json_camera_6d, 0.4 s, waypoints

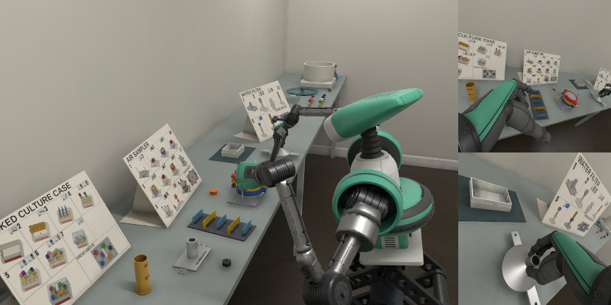R 259 -42 2198, 1 93 36, -42 -33 85, 17, tips 15 27 124, 24 59 125, 6 58 125, -10 40 61, -21 40 55. L 79 67 1231, 29 25 92, 94 12 -33, 68, tips 15 9 124, 15 -103 125, 6 -44 74, -10 -40 66, -21 -39 60. Base. Camera 828, -1 -93 -36
{"right": {"position": [0.259, -0.042, 2.198], "rotation": [-0.907, 0.161, -0.388, -0.420, -0.327, 0.847], "gripper": 0.017, "thumb": [0.015, 0.027, 0.124], "index": [0.024, 0.059, 0.125], "middle": [0.006, 0.058, 0.125], "ring": [-0.010, 0.040, 0.061], "little": [-0.021, 0.040, 0.055]}, "left": {"position": [0.079, 0.067, 1.231], "rotation": [0.194, -0.960, 0.203, 0.936, 0.119, -0.332], "gripper": 0.068, "thumb": [0.015, 0.009, 0.124], "index": [0.015, -0.103, 0.125], "middle": [0.006, -0.044, 0.074], "ring": [-0.010, -0.040, 0.066], "little": [-0.021, -0.039, 0.060]}, "base": [0.000, 0.000, 0.000]}

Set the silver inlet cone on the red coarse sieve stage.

{"right": {"position": [0.259, -0.052, 2.195], "rotation": [-0.908, 0.160, -0.388, -0.420, -0.325, 0.847], "gripper": 0.002, "thumb": [0.018, 0.055, 0.114], "index": [0.021, 0.045, 0.119], "middle": [0.006, 0.045, 0.118], "ring": [-0.010, 0.041, 0.058], "little": [-0.021, 0.041, 0.051]}, "left": {"position": [0.079, 0.067, 1.231], "rotation": [0.194, -0.960, 0.203, 0.936, 0.119, -0.332], "gripper": 0.068, "thumb": [0.015, 0.010, 0.124], "index": [0.015, -0.103, 0.125], "middle": [0.006, -0.044, 0.073], "ring": [-0.010, -0.040, 0.066], "little": [-0.022, -0.039, 0.060]}, "base": [0.000, 0.000, 0.000]}
